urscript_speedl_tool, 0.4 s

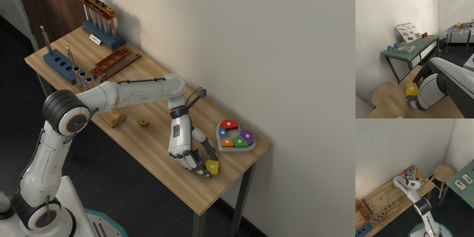R 100 1145 713, 65 68 -32, -42 -3 -91, 28, tips 21 31 177, 21 99 179, 9 61 106, -14 57 94, -30 56 85. Base. Camera 1968, -1 78 62, 100 1 0

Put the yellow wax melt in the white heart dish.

speedl(in_tool([0.004, 0.000, -0.002, 0.00, 0.00, 0.00]), a=5)
rq_move(233)
set_thumb([0.001, 0.019, -0.004])
set_index([0.001, -0.018, -0.004])
set_middle([0.000, 0.000, -0.017])
set_ring([0.000, 0.000, -0.013])
set_little([0.000, 0.003, -0.011])
set_base([0.000, 0.000, 0.000])
